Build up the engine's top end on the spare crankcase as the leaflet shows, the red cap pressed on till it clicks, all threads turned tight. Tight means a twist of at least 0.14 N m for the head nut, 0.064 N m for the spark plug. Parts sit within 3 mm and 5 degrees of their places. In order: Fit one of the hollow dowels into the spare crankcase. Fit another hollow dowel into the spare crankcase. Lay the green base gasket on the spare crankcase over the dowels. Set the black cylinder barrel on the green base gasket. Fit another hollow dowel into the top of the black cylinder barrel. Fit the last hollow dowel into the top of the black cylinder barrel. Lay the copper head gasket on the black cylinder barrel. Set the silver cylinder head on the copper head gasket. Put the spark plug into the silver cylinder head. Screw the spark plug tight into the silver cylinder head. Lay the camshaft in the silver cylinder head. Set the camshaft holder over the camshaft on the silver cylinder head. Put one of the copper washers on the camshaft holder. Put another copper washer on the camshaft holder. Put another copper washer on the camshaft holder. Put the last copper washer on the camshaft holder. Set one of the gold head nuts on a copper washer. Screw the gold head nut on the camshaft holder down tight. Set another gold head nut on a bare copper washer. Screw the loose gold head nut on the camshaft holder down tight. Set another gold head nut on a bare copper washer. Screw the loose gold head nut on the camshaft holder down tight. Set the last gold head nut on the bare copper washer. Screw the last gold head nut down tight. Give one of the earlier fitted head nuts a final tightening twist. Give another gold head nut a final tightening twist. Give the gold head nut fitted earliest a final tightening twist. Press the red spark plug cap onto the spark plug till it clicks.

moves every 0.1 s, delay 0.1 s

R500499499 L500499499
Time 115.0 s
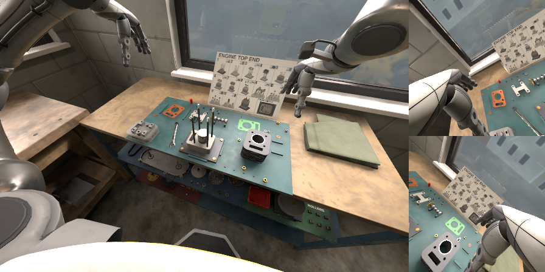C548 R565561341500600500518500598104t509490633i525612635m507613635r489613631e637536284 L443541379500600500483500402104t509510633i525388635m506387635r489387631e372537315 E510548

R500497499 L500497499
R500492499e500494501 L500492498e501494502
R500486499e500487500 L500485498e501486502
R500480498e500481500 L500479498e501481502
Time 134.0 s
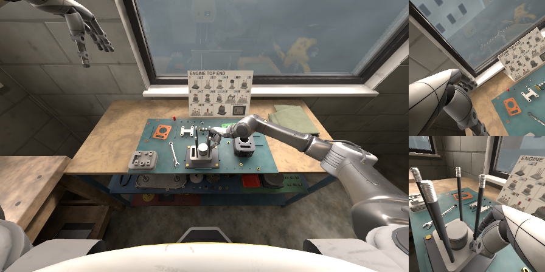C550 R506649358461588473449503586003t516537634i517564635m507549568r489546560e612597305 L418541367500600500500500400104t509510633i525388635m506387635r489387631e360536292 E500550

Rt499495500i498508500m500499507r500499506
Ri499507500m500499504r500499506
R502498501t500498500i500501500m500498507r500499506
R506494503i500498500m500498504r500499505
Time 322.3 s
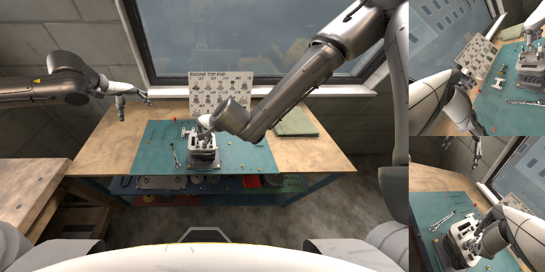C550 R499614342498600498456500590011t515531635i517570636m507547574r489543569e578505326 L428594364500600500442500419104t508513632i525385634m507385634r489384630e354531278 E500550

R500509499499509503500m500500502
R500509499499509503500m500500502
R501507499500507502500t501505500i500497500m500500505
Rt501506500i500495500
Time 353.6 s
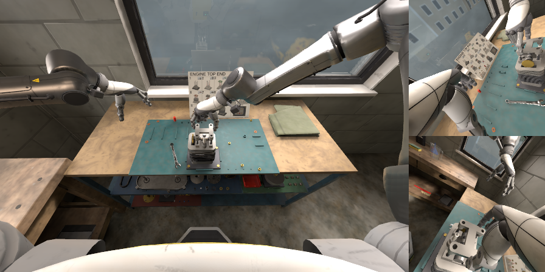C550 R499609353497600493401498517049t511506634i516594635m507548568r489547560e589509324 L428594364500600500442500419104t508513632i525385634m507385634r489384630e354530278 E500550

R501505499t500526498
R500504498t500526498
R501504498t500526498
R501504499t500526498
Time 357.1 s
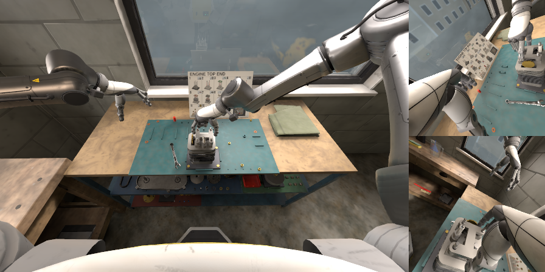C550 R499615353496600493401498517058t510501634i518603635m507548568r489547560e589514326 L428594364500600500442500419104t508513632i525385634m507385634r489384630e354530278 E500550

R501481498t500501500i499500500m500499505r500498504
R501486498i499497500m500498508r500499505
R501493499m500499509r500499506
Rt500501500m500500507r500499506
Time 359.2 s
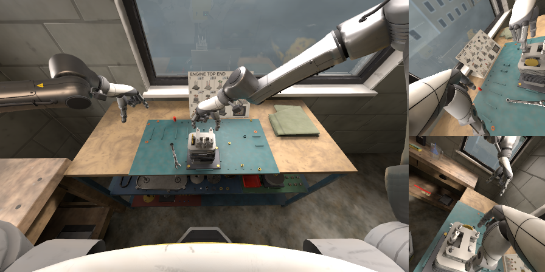C550 R502606353497600494401498517055t511502634i516599635m507547580r489543571e594506321 L426599365500600500450500413063t510504634i516397636m507453580r490456572e353534279 E500550

R551486506501500499500 L488549508501475500500i500510496
R556488507501500499500 L487554509502472500500t501498498i500510493
R558490507501500499500e537501476 L486557510502470500500t501495500i500510491
R558490506501500499500e539510476 L485557510502470501500t502491496i500509491
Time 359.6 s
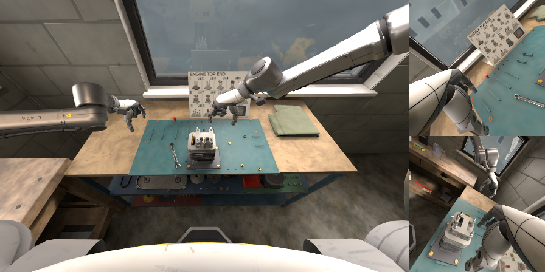C550 R523601356497600497402498517055t511502634i516599635m507547580r489543571e609504311 L420620369501600501486501401049t511497633i516411631m507453580r490456572e354551283 E500550

R559491506501500499500e542519475 L486557510502470501500t502490493i500510494
R560491507e539522475 L486555510502471501500t503489490i501510498
R561491508500500498500e532517476 L487551509502473501500t503490492i501505500
R558491507501500498500e524511478 L489544508501477501500t502490495i500505500
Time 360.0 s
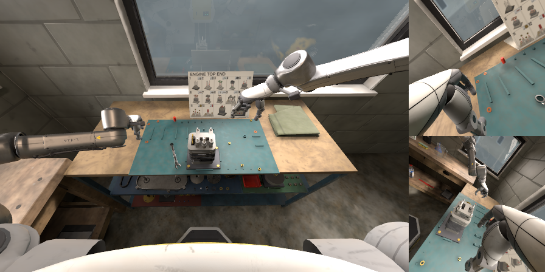C550 R548597360498600499402498517055t511502634i516599635m507547580r489543571e626511298 L414644374500600502528502404030t514484626i517424624m507453580r490456572e359570289 E500550

R553491506e520512481 L491533505501483501500t502491498i501504500
R546493505500500499500e515511485 L494521503501488501500i500504500
R534494504 L497510501t501495500
R521496502500500499500 Lt499504500
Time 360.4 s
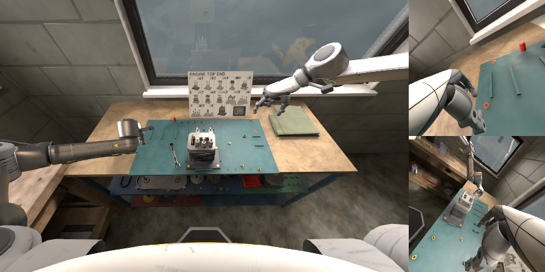C550 R569594362499600500401499517055t511502634i516599635m507547580r489543571e633514290 L410656376499600503549503413018t516474622i518428624m507453580r490456572e363579292 E500550

R510497500 Lt500498499i501506498m500500499r500500498
L499499499t500498500i500501500m500499500r500500499
Lt500497499i500502499
Lt501493499i501504498m500500498r500500498
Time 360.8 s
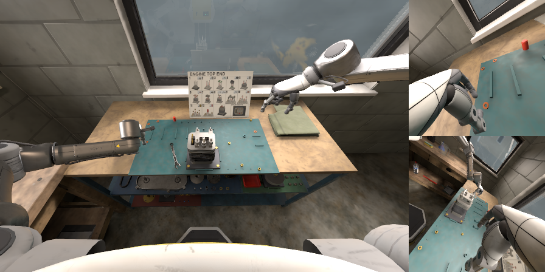C550 R573593363500600500401500517055t511502634i516599635m507547580r489543571e634514289 L410657376499600503549503413015t516473622i518430623m507453580r490456571e363579292 E500550

Lt501498500i500498500m500500501r500500501
R500499499 Lm500500501
R499499499
R498500499 L499498500
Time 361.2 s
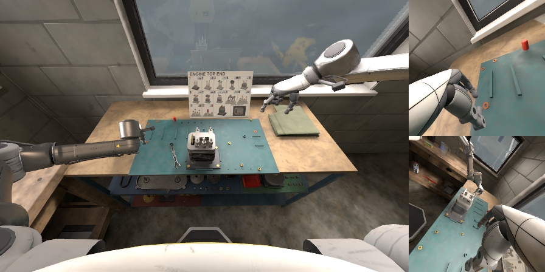C550 R573593363500600500401500517055t511502634i516599635m507547580r489543571e634514290 L410657376499600503549503413013t516470622i518429623m507453580r490456571e363579292 E500550

hold
L500499499
hold
hold
L501502500
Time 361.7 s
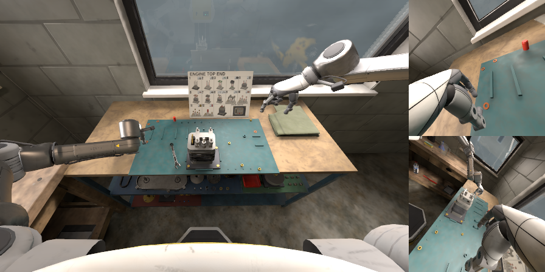C550 R572594363500600500401500517055t511502634i516599635m507547580r489543571e634514290 L410656377499600503549503413014t516470622i518428623m507453580r490456572e363579292 E500550

L502507501
R500499499 L502513501500499501500
L503518501e509511506
L502517501
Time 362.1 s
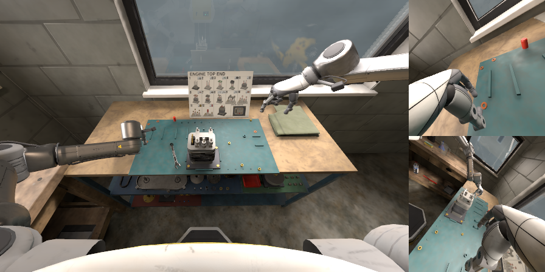C550 R572594363500600500401500517055t511502634i516599635m507547580r489543571e634514290 L411661377498600503550503413014t516470622i518428623m507453580r490456572e366582293 E500550

L501513500
L500508499
hold
Lt500500501
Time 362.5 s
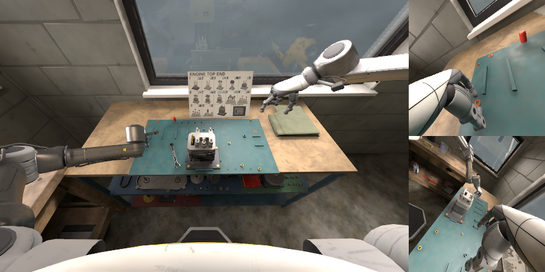C550 R572594363500600500401500517055t511502634i516599635m507547580r489543571e634514290 L411666378498600503550504413014t516470621i518428623m507453580r490456572e367584293 E500550

hold
Lt500497500i500503499m500500498r500500498
Lt500495499i500505498m500500496r500500497
hold
L499500499i500503500m500500497r500500497
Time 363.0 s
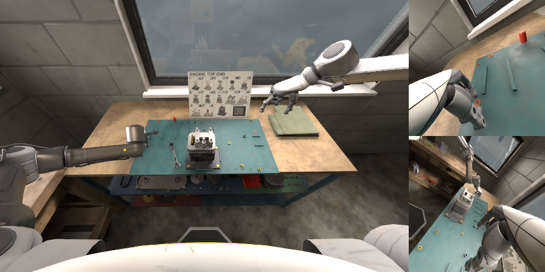C550 R572594363500600500401500517055t511502634i516599635m507547580r489543571e633514290 L411666378498600503550504413009t517467621i518431622m507453577r490456569e367584293 E500550

Lt500498500i500502500m500500497r500500497
L500499499i500502500m500500497r500500497
Lt500498500i500502500m500500497r500500497
Lt500498500i500502500m500500497r500500497
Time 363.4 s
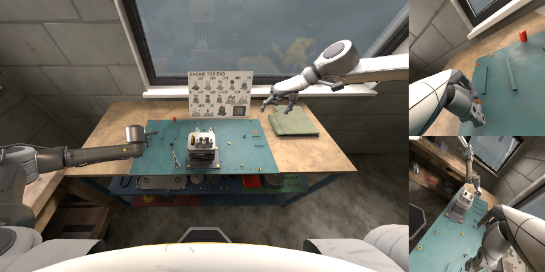C550 R572594363500600500401500517055t511502634i516599635m507547580r489543571e634514290 L411666378498600503550504413005t517465621i519434622m507453574r490456566e367584293 E500550

Lt500498500i500502500m500500497r500499497
Lt500498500i500502500m500500497
Lt500498500m500499498
L500497499r499499499
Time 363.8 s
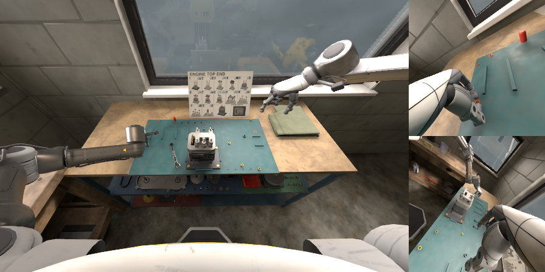C550 R572594363500600500401500517055t511502634i516599635m507547580r489543571e634514290 L411666378498600503550504413003t517463621i519435622m507453570r490455563e367584293 E500550

L500491499r499499500
L503482498500502500500t500499500m500500502
L511474496500505500500i500501500r500500502
L522469494500510500500m500501503
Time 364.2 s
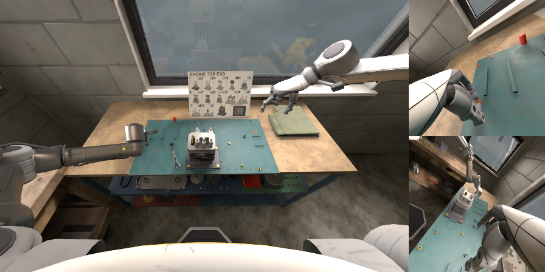C550 R572594363500600500401500517055t511502634i516599635m507547580r489543571e634514290 L412661377498600503548504412002t518462621i519436622m507452570r489454563e365581293 E500550

L534469491500516500500r500501502e499484507
L535474490500517500500t500500501i500500501m500501509r500502508e500486507
L522486494500510500500t500498501i500503501
Lt500497501
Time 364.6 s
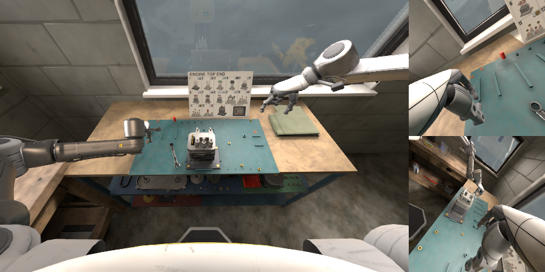C550 R572594363500600500401500517055t511502634i516599635m507547580r489543571e633514290 L425649374498600504529504404001t518462622i519436623m507454576r489456568e365576295 E500550

L500500499499501499500t500496501i500504501
L499499499t501496500i501505500
Lt501495500i501505500
Lt500498500
